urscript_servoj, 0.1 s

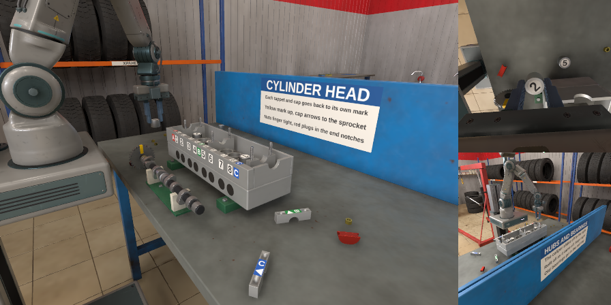R joints -1 18 30 131 -18 34 -46, 385 171 952, 1 0 -100, 100 1 1, 32. Torso joints 544. Base. Camera 84 -740 1156, 53 77 -34, 82 -57 -1
servoj([-0.0156, 0.3220, 0.5315, 2.2838, -0.3081, 0.5873, -0.7998])
rq_move(182)
set_torso([0.544])
set_base([0.000, 0.000, 0.0000])

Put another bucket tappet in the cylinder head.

servoj([0.1224, 0.2575, 0.5611, 2.2471, -0.2268, 0.6762, -0.9800])
rq_move(255)
set_base([0.000, 0.000, -0.0001])
